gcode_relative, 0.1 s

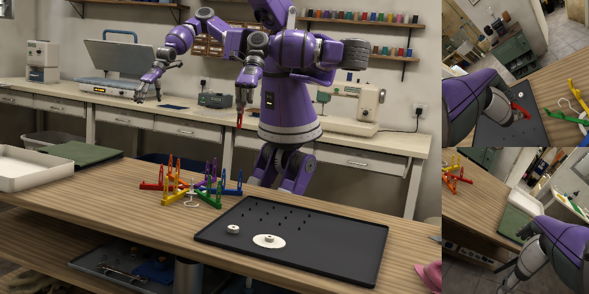R 371 -389 222, 0 0 -100, 95 30 0, 96, tips 15 -12 123, 21 106 124, 4 106 125, -13 107 122. L 471 307 295, 1 0 -100, -80 -60 -1, 0, tips 15 -36 124, 16 -56 125, 7 -44 64, -10 -38 58. Base. Camera 1404 1348 489, -63 -75 -22, -78 62 9

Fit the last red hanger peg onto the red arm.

T2 G91 G1 X16.2 Y-20.6 Z5.5 A0.1 B0.0 C1.8 S0.5
